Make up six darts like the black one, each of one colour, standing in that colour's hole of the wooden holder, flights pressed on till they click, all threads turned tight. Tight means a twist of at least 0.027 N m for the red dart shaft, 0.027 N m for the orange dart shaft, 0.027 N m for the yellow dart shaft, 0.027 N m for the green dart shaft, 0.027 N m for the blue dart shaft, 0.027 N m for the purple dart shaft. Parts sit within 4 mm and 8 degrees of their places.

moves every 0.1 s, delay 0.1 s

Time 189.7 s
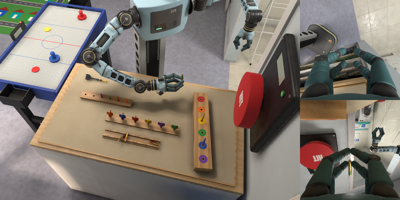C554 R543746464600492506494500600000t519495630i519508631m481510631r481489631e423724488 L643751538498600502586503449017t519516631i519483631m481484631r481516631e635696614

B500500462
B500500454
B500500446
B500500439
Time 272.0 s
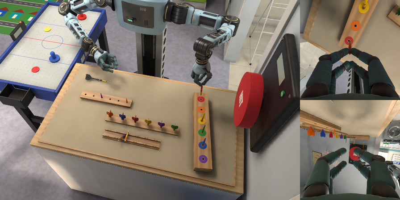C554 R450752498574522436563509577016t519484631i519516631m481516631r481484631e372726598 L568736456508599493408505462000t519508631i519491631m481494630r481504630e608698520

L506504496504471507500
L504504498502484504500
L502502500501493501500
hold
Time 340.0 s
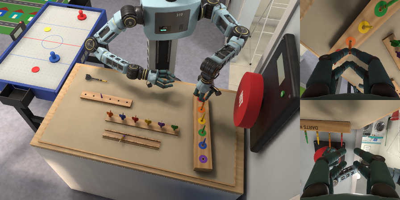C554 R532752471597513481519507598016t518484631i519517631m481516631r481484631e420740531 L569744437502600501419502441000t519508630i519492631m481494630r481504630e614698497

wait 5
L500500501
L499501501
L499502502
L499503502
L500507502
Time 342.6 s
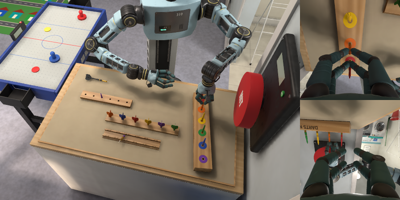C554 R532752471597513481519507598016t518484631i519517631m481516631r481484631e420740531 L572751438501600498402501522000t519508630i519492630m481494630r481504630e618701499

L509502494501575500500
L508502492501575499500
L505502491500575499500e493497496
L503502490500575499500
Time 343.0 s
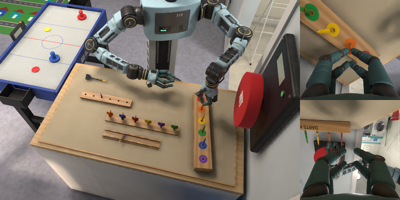C554 R532752471597513481519507598016t518484631i519517631m481516631r481484631e420740531 L575751436499600498455502589000t519508630i519492630m481494630r481504630e619701499

L500502490500574500500
L498502490500574500500
L495502491500575500500
L493502492500575499500e483497494
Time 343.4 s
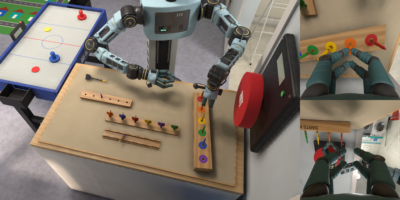C554 R532752471597513481519507598016t518484631i519517631m481516631r481484631e420740531 L575751432498600499539502592000t519508630i519492630m481494630r481504630e616700498

L491502494499575499500
L491502496499575499500
L490502498499575500500
L489502500500575500500
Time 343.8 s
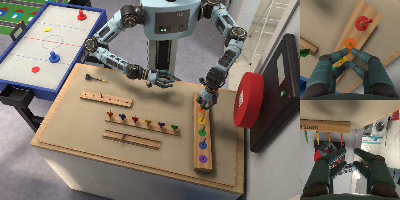C554 R532752471597513481519507598016t518484631i519517631m481516631r481484631e420740531 L573751429498600500596502529000t519508630i519492630m481494630r481504630e611699496

L489502503500574500500e490500497
L489502506499574499500e495498498
L491502508499574500500e500498500
L493502510499575500500e503500501
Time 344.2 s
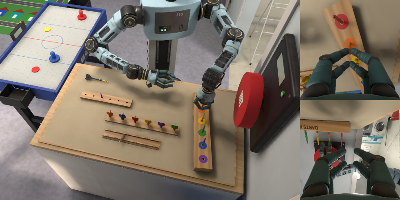C554 R532752471597513481519507598016t518484631i519517631m481516631r481484631e420740531 L569751430499600502584502445000t519508630i519492630m481494630r481504630e607699495

L496502511500575500500e506501502
L498502512500575500500e508501502
L500502513500575500500e511501503
L502502512500571500500e512501504
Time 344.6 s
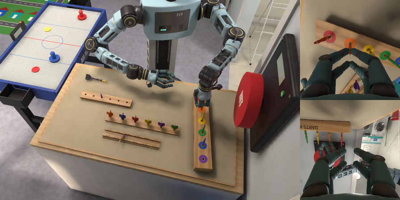C554 R532752471597513481519507598016t518484631i519517631m481516631r481484631e420740531 L567751433501600501511501401000t519508630i519492630m481494630r481504630e609699496

L503502509500550500500
L502502505500527501500
hold
hold
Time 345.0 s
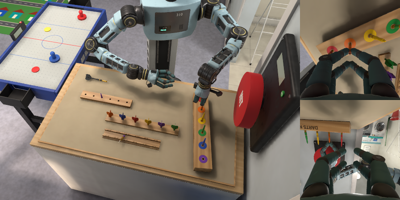C554 R532752471597513481519507598016t518484631i519517631m481516631r481484631e420740531 L567751436502600500449501414000t519508630i519492630m481494630r481504630e613699497

hold
L500502502501500500500
hold
hold
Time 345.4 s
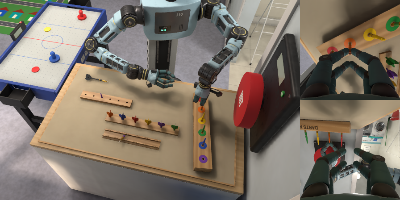C554 R532752471597513481519507598016t518484631i519517631m481516631r481484631e420740531 L567751436502600500448501415000t519508630i519492630m481494630r481504630e613699497

hold
R494499494496502505500t500499500m500501500 Lt500493497i500512495m500510495r500490495
R487498486492503510500 Lt501500500i500501500m500499500r500499500
R475496473485505519500 Lt500502500i500498500m500498500r500502500
R465495462479506527500 Lt500504500i500496500m500496500r500504500
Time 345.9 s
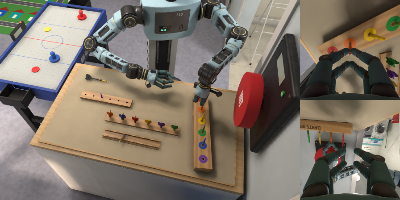C554 R529751468596519478520514597017t518483631i519517631m481517631r481484631e417734528 L567751436502600500448501415003t519509631i519490631m481492631r481505631e612699497

R457494453475505535500 Lt499507500i500493500m500494500r500509500
R453494449473504539500 Lt500507500i500493500m500494500r500509500
R451495446474502542500 Lt500504500i500496500
R451496445475501544500 Lt500501500i500499500m500497500
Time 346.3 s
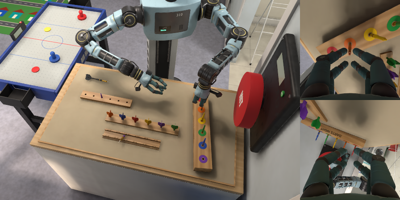C554 R517751455584543466514543589017t518483631i519517631m481517631r481484631e412720522 L567752436502600501447501415014t518515631i519485631m481487631r481512631e613699497

R452497445478498545500 L501495501
R454499446481496546500 L501491501
R456501447485494548500 L501484501
R459502447488492549500 L501480501
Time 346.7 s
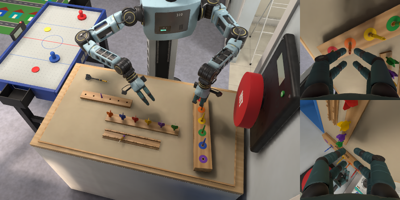C554 R499751435555568452483565574017t518483631i519516631m481517631r481484631e415719516 L567751436501600501447501415016t518516631i519484631m481485631r481515631e613698497

R461504447492491549500 L501480501500497500500
R462507447495489549500 L501484501500492500500
R463510447499488550500 L501485501500484500500
R465513448502488550500 L501485502500477500500
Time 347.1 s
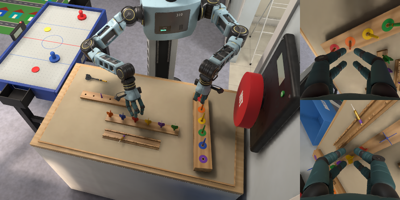C554 R483752416517583447442552563017t518483631i519516631m481517631r481484631e424722502 L567744436501600501450501413016t518516631i519484631m481484631r481515631e612696497

R467516449505488548500 L501487502500476500500
R470517453508489544500 L501490502499478500500
R477515462508491536500 L501494501499486500500
R484512474507493526500 L501496501500493500500
